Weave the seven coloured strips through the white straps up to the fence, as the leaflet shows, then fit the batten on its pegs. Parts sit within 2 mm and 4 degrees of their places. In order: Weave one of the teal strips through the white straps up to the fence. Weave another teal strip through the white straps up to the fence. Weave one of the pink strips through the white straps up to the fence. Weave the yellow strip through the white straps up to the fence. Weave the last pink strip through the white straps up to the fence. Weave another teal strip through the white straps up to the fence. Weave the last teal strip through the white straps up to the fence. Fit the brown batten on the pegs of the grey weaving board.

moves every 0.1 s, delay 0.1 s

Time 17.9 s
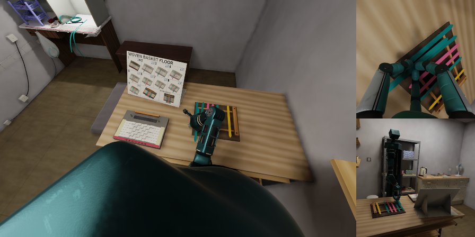C558 R526676352508588547592476530009t500484652i507504648m487507652e519642271 E544558

R449501481t500502499i503502502m502498499
R449501480
R449500480t500503499m503498499
R449500479501501501500
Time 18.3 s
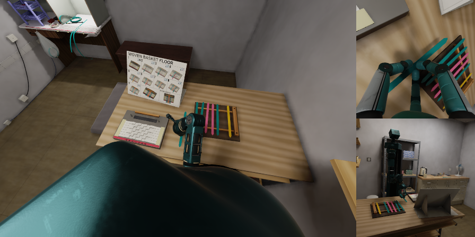C558 R504676344509588547593476528012t500484652i509505650m487508652e511645261 E544558

R450500478
R450501476m503497498
R450500476500500500500
R451500476
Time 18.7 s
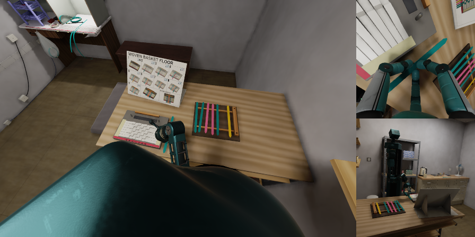C558 R483676334509587548593476527012t500484652i510506651m486508652e507646252 E544558

R451500475
R451500474500501501500
R452500474
R452500473
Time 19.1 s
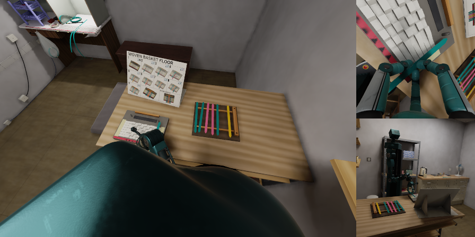C558 R463676323510587548593475526012t500484652i510506651m486508652e505647249 E544558

R453500472
R453501471
R453500471500501501500
R454500470
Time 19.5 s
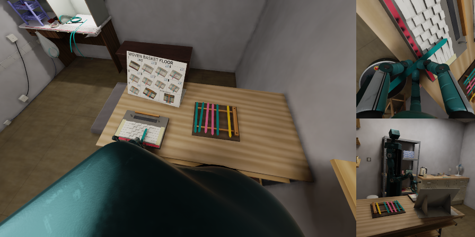C558 R443676312510587548593475526012t500484652i510506651m486508652e500646250 E544558

R455500469
R456500470
R460500472
R472502480i499500499m504497498
